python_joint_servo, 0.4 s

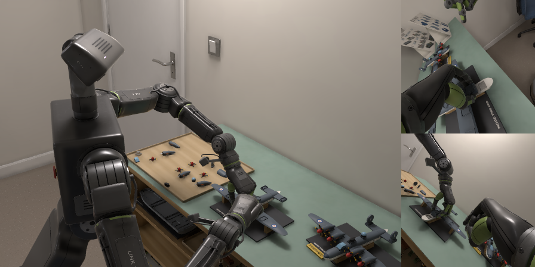R joints 3 51 -19 125 65 -24 -14, 440 -136 158, 45 47 -76, 55 53 65, 0, tips 21 44 80, 18 47 124, 6 44 74, -10 40 66, -22 38 59. L joints 80 32 -103 92 90 -35 -13, 486 27 60, -1 -1 -100, -35 94 -1, 23, tips 16 -27 124, 24 -65 125, 6 -65 125, -10 -43 56, -22 -42 51. Torso joints 459. Base. Camera -28 -1123 969, 28 85 -45, 95 -31 1
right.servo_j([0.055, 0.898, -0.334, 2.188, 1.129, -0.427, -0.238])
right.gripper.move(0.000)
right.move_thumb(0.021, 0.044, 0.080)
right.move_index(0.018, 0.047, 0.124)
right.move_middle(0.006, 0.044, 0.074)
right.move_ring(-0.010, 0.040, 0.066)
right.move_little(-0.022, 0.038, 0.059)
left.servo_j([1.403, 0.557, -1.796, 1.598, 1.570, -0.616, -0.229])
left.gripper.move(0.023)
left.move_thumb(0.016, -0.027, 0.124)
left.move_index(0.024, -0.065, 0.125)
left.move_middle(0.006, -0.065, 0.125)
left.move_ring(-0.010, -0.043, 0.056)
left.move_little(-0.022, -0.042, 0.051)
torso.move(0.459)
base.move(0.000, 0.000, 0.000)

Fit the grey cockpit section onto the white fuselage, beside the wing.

right.move_index(0.018, 0.048, 0.125)
right.move_middle(0.006, 0.044, 0.075)
left.servo_j([1.387, 0.554, -1.799, 1.587, 1.563, -0.606, -0.237])
left.gripper.move(0.008)
left.move_thumb(0.017, -0.044, 0.120)
left.move_index(0.023, -0.055, 0.122)
left.move_middle(0.006, -0.056, 0.121)
